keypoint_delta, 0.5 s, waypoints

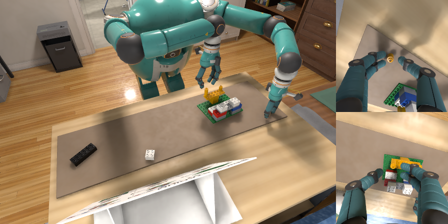R 139 524 704, -3 100 -3, 79 4 62, 38, tips 0 -28 145, 12 27 146, -12 26 146. L 395 622 613, 0 100 0, -63 0 -77, 26, tips 0 22 145, 12 -21 146, -12 -21 147. Base. Camera 1436, -3 70 71, 100 5 0

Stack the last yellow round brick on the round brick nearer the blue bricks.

R472489485493500501506500499t500499500i500501500m500501500 L500501500506500508494500492t500496500i500504500m500506500 B500500500
